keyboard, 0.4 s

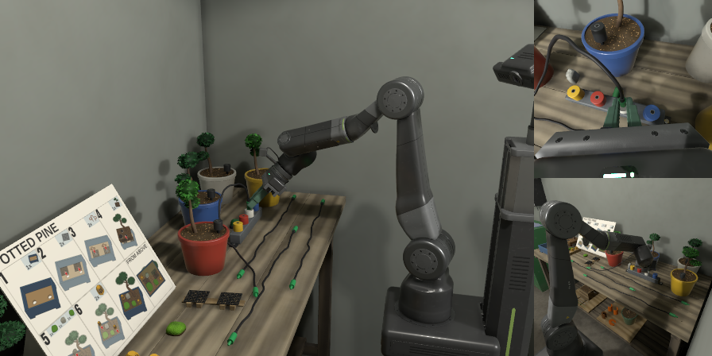R -56 616 1602, -70 72 -5, -7 0 100, 11. Base. Camera 692, 0 32 95, 100 1 0

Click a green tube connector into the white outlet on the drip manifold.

> z11
